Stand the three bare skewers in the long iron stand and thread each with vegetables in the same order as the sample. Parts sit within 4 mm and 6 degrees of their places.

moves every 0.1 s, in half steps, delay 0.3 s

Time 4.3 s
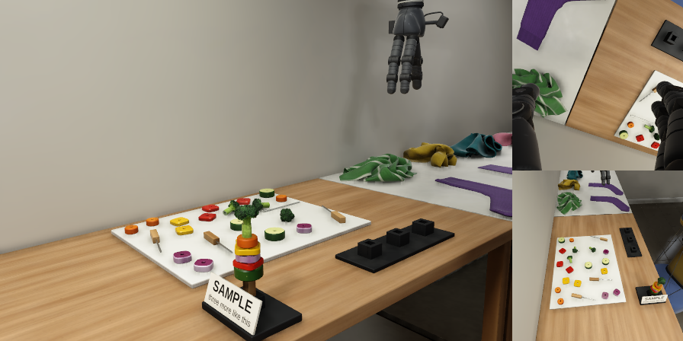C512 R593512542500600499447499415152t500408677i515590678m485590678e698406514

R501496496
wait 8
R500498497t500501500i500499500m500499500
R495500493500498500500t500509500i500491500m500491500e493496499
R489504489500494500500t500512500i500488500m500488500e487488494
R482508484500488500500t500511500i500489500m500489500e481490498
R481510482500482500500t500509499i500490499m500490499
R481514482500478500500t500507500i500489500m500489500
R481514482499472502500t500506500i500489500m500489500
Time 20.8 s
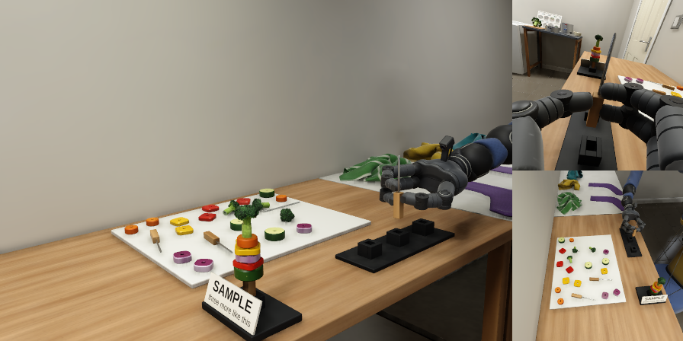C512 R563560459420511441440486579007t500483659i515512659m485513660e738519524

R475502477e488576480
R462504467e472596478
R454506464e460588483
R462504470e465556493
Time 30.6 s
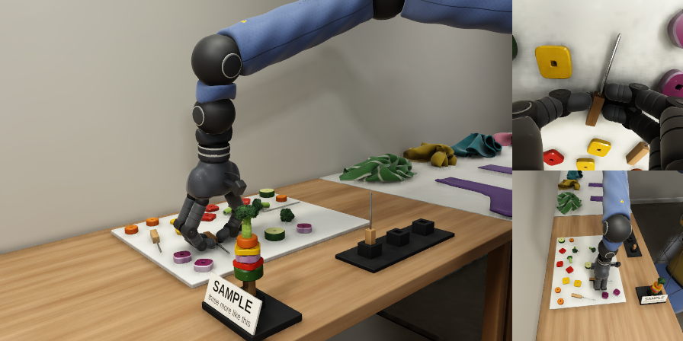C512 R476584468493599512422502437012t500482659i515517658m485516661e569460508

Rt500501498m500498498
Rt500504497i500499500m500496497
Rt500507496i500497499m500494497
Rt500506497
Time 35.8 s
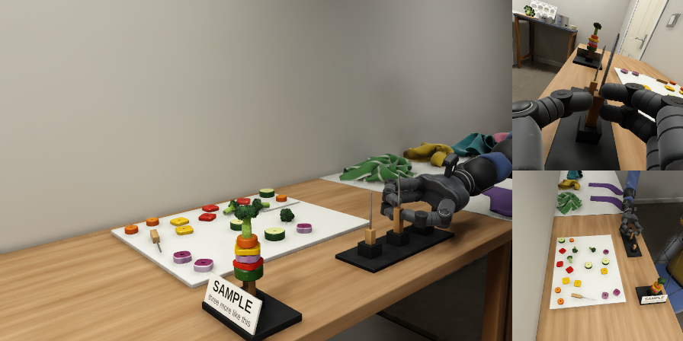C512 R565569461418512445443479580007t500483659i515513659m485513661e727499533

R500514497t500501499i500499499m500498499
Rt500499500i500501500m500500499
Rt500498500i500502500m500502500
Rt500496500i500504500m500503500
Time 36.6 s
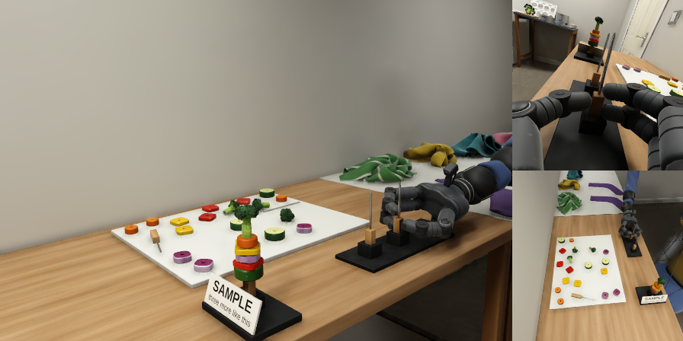C512 R565574461418512445443479580013t500480659i515516659m485516661e724500534

Rm500501500
hold
hold
Rt500501500
hold
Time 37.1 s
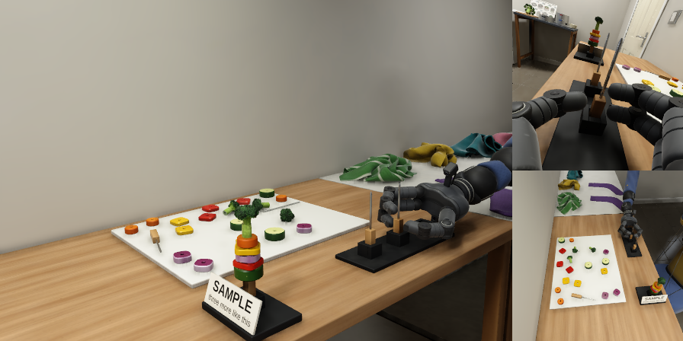C512 R565574461418512445443479580024t500475659i515522660m485523660e724500534

hold
R508492503
R520486510
R535478520503500500500
R542470533506498499500e568474462
R524464550520496498500e565476459
R491462559537496496500e541486474
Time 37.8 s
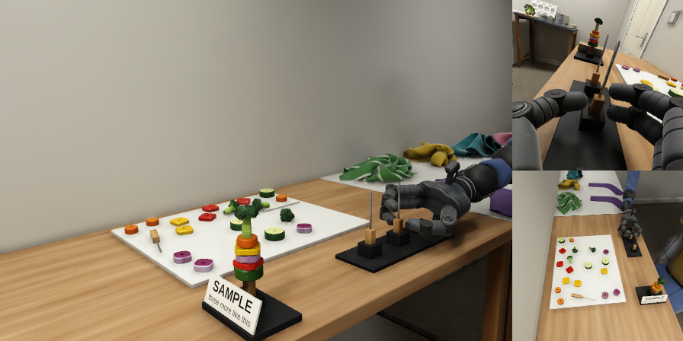C512 R567573463418512445443479580024t500476659i515522660m485523660e728499533

R446468552549494496500
R411480532553490494500
R394486515553488491500
R393488507553486491500
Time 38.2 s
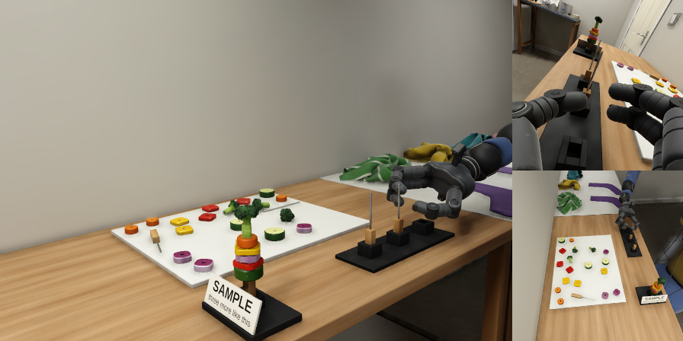C512 R571566473419521446442468575024t500476659i515522660m485523660e739494526

R398490501552484492500
R400492498552484492500
R404494496549482490500e354480543
R404494496546480490500e346466537
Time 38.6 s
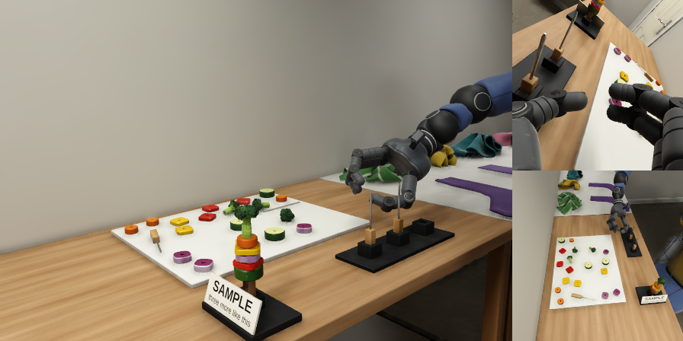C512 R550564478425546451433446552024t500476659i515522660m485523660e719496537

R407496493543480488500
R409498492541480487500
R412498492538480487500
R415500492534482486500
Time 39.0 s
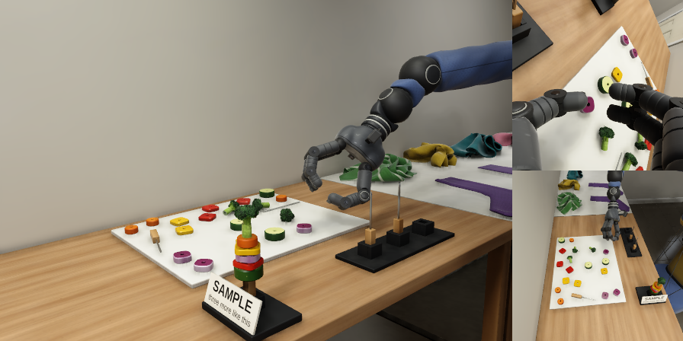C512 R528564479435565461425437519024t500476659i515522660m485523660e686492547

R413500490532482485500e347452484
R413500488532482482500e341444472
R415502489530484481500e349446462
R415502489529484482500e352452452
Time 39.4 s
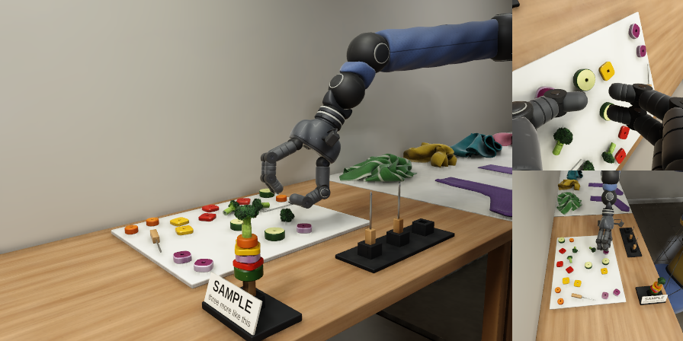C512 R509565478447580472419443490024t500476659i515522660m485523660e652483548

R417504488526486483500e357456443
R420504488523488480500
R420506488523490480500
R419508490520492480500
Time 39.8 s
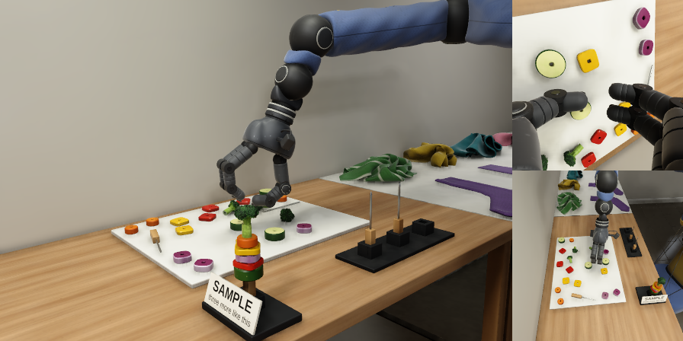C512 R490566477462591484415458467024t500476659i515522660m485523660e618472540

R422508489520494480500
R422508489520496480500e374478401
R423508488518498481500e378484393
R426512487516498482500e385488387
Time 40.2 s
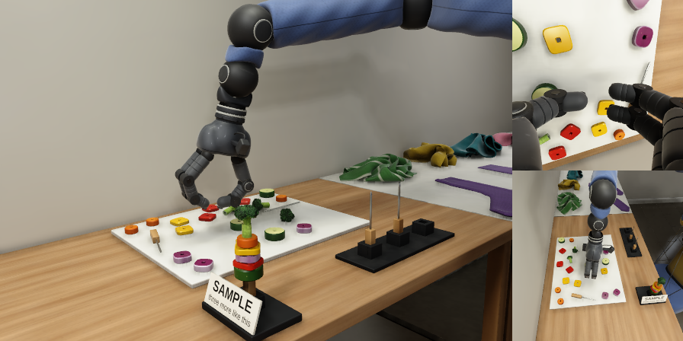C512 R472568476476597496414477454024t500476659i515522660m485523660e589464524

R429516487514502486500e398486384
R435518489512506491500e415488392
R457516494e445502431
R480516497e474516472
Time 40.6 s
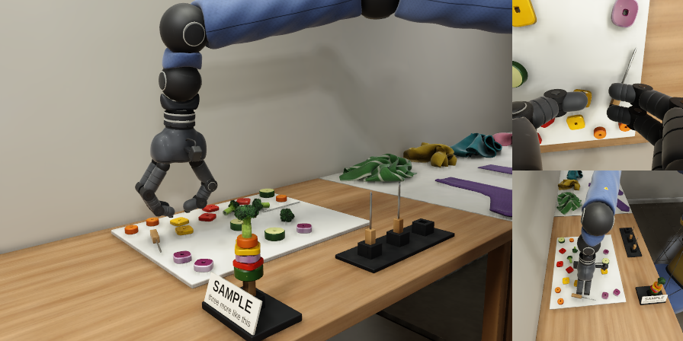C512 R455570474491599508414496450024t500476659i515522660m485523660e563459502

Re489514491
R501504498
hold
hold
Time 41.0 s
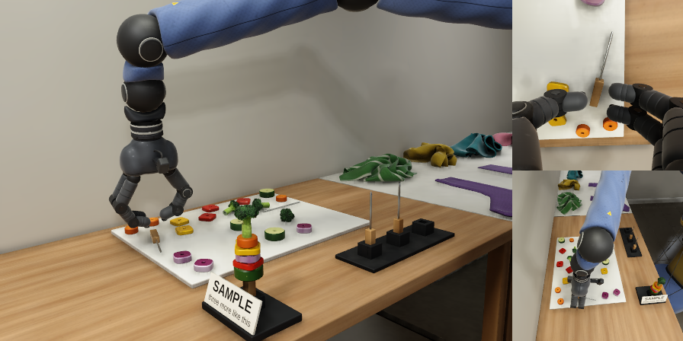C512 R445574473496599513412503452024t500476659i515522660m485523660e551458487

hold
R501500498
R501512498
R501528498
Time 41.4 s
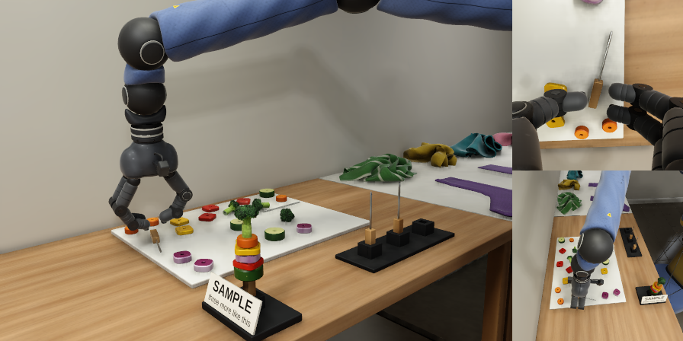C512 R445575473495599513412502452024t500476659i515522660m485523660e551458487

R501534498
R500534497
R501526496
R502516497
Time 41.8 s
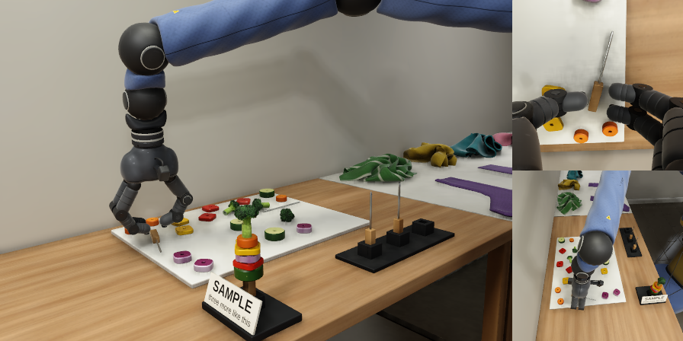C512 R445578474495599513412502452024t500476659i515522660m485523660e551460487

hold
hold
Rt500504500i500498502m500496500
Rt500505500i500497502m500495500
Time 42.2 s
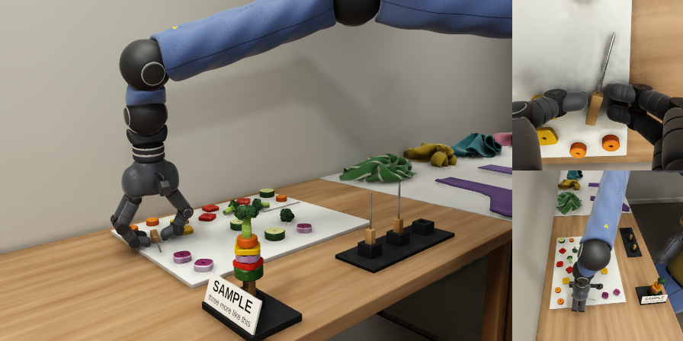C512 R445584473495599513412502452023t500476659i515522659m485523660e550464488

Rm500495500
Rt500504500i500497502m500495500
Rt500503500i500496501m500495500
Rt500503500m500495500
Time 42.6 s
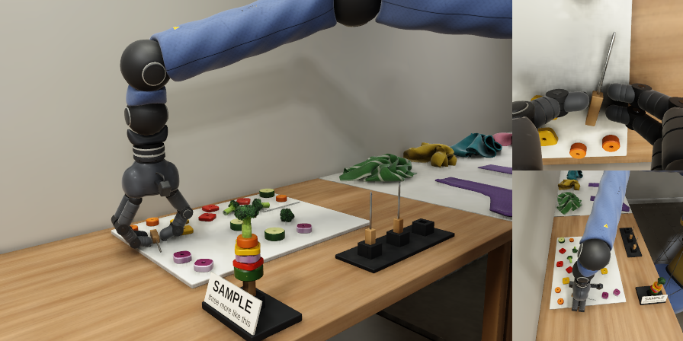C512 R445584473495599513412502452018t500479659i515520659m485520660e550464488

Rt500504500i500496501m500495500
Rt500499500i500500502m500500499
Rt500501498i500500501m500498498
Rt500504496i500498499m500496497
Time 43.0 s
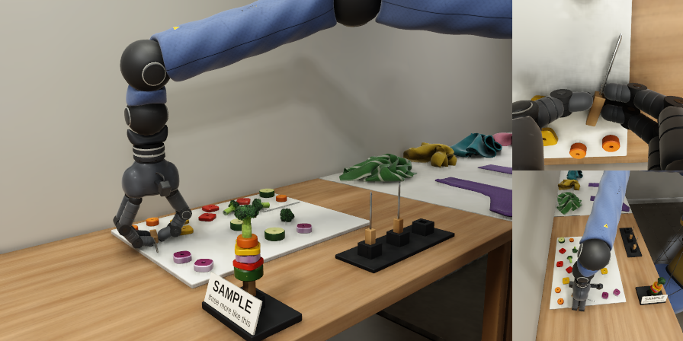C512 R445584473495599513412502452010t500483659i515516659m485515660e550464488

Rt500506496i500497499m500494498
Ri500497499m500495498
R501502498t500506497i500497499m500495498
Rm500495498
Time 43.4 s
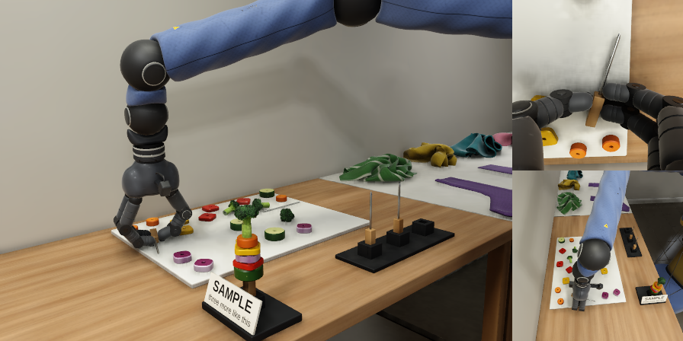C512 R445584473495599513412502452009t500483658i515515659m485514660e550464488

Ri500497500
R504498498
R504490498
R504476498e496488492
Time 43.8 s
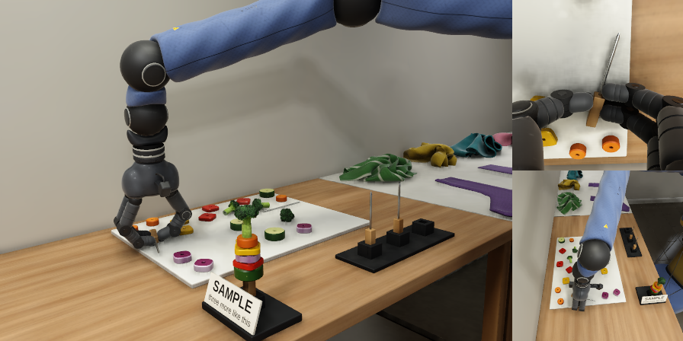C512 R445585473495599513412502452007t500484658i515514658m485514660e550465488

R510452497499498502500e511472506
R520430498495498506500e532458528
R540426501489500511500e564452561
R560430501485502516500e592462590
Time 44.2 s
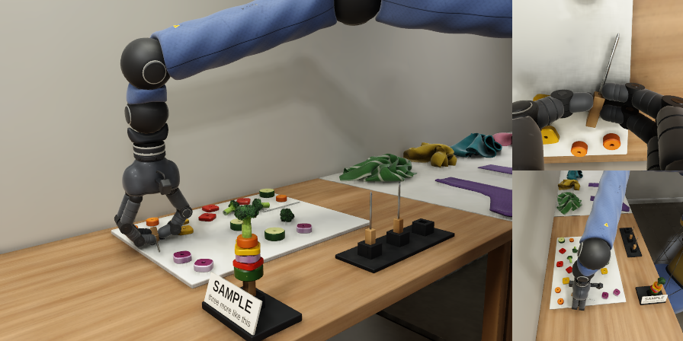C512 R445583474495599513412502452007t500484658i515514659m485514660e550463488

R570438502482502519500e608478602
R573450501480502520500
R576458501480502520500
R580462499480504520500
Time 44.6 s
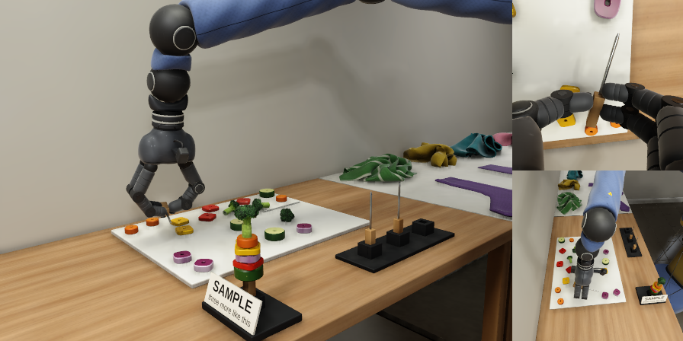C512 R453568474486599506413491452007t500484658i515514659m485514660e565452501

R582466499478506518500t500506497i500496498m500494497e624526585
R587470500476508517500e631534580
R588474501476510517500e635542574
R588478501474512517500e642548566
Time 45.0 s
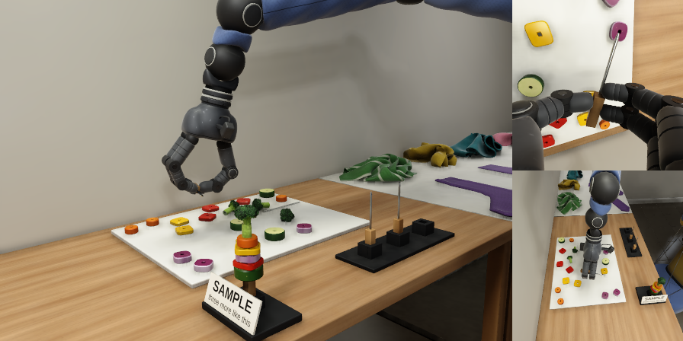C512 R469558474471596493415471457007t500484658i515514659m485514660e591452523

R588480501472512516500e645554558
R591482501472514516500e648556548
R588486501470514515500
R590488499469514514500
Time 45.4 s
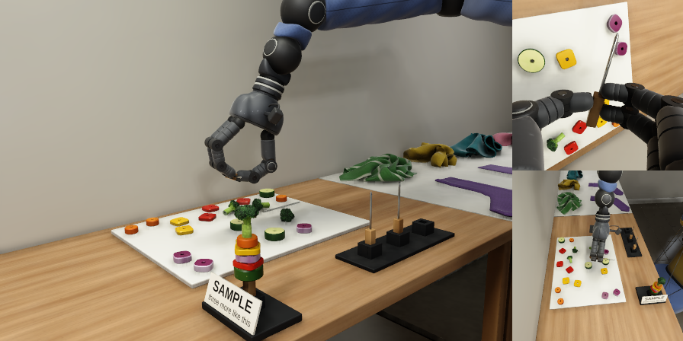C512 R488552474457588481417453470007t500484658i515513659m485514660e621458538

R590490499467516512500
R590492499466516511500
R591494501464516510500e659556498
R594496500461516510500e660554484
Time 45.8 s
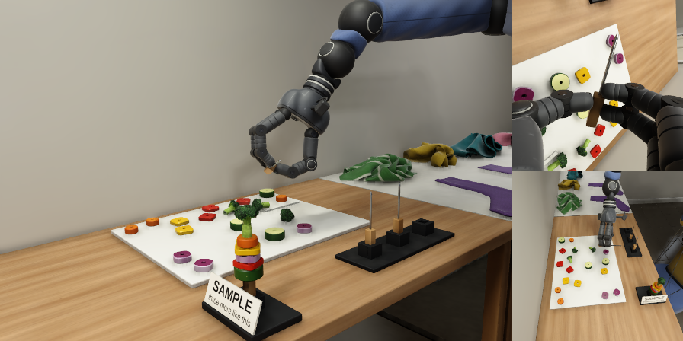C512 R508549474445577469421440491007t500484658i515513659m485514660e653470547

R592498499460516509500e659554475
R595502499458516508500
R594504500457516507500
R596508501455514505500
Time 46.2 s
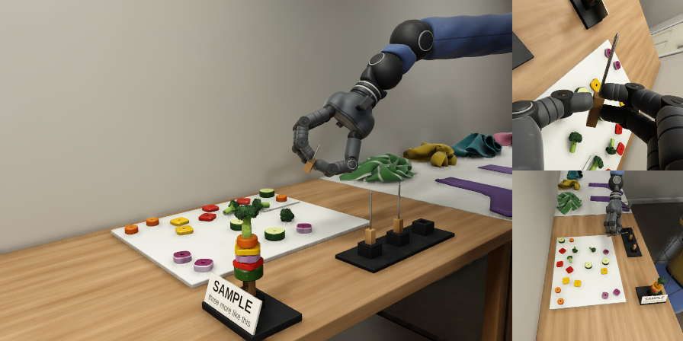C512 R527547474434563459426435517007t500484658i515513659m485514660e686482547

R598510501452512506500
R598514498451510504500
R597518500451510504500
R595526499452508503500e599512433
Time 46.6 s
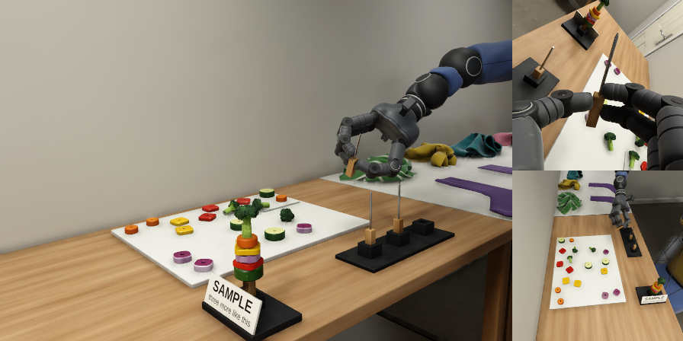C512 R548547474426545450433442547007t500484658i515513659m485514660e719492537

R592536499452504503500
R578544501460502502500
R558552500473502499500
R532546498484500498500
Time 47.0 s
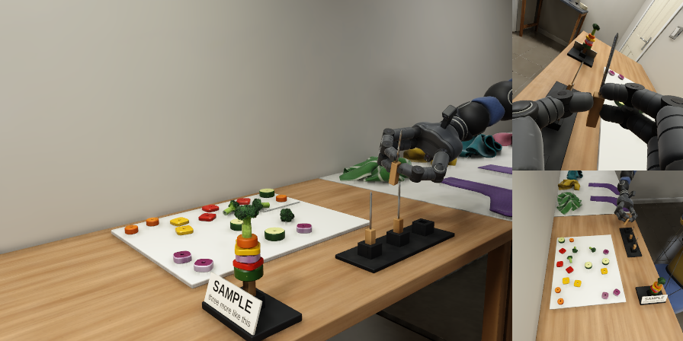C512 R569550474421524444439461570007t500484658i515513659m485514660e744494523

R512532497t500505498m500495498
R504516498498500499500t500504499i500497498m500495499
Rm500496499
hold
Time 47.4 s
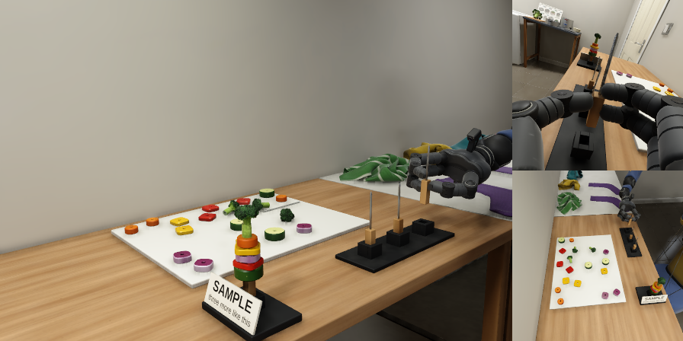C512 R582560474419511442441478578007t500484658i515513659m485514660e751494517

R500496497i500498499
hold
hold
R500508500498500499500
